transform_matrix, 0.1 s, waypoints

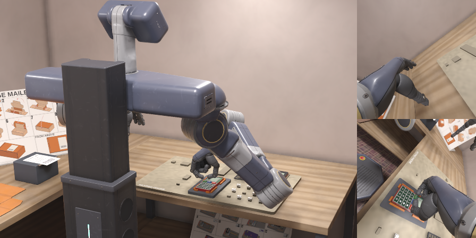R 405 -72 41, 4 -13 -99, 0 99 -13, 5, tips 18 33 107, 18 61 108, 6 43 74, -10 40 66, -22 39 59. L 467 251 161, 26 0 -97, -97 0 -26, 96, tips 15 12 123, 21 -106 124, 4 -106 125, -13 -107 122, -28 -104 102. Base. Camera -1191 -782 760, 86 44 -28, 45 -89 -2
right matrix: -0.999 0.001 0.035 0.405 -0.004 0.992 -0.130 -0.072 -0.035 -0.130 -0.991 0.041; gripper: 0.005; thumb: 0.018 0.033 0.107; index: 0.018 0.061 0.108; middle: 0.006 0.043 0.074; ring: -0.010 0.040 0.066; little: -0.022 0.039 0.059
left matrix: 0.003 -0.967 0.256 0.467 -1.000 -0.003 0.000 0.251 0.001 -0.256 -0.967 0.161; gripper: 0.096; thumb: 0.015 0.012 0.123; index: 0.021 -0.106 0.124; middle: 0.004 -0.106 0.125; ring: -0.013 -0.107 0.122; little: -0.028 -0.104 0.102
base: 0.000 0.000 0.000

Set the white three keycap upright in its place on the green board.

right matrix: -0.999 0.000 0.033 0.392 -0.004 0.991 -0.135 -0.133 -0.033 -0.135 -0.990 0.046; index: 0.018 0.060 0.108; middle: 0.006 0.044 0.074; little: -0.021 0.039 0.060
left matrix: 0.003 -0.967 0.256 0.466 -1.000 -0.003 0.001 0.250 0.000 -0.256 -0.967 0.162
base: 0.001 -0.001 0.000
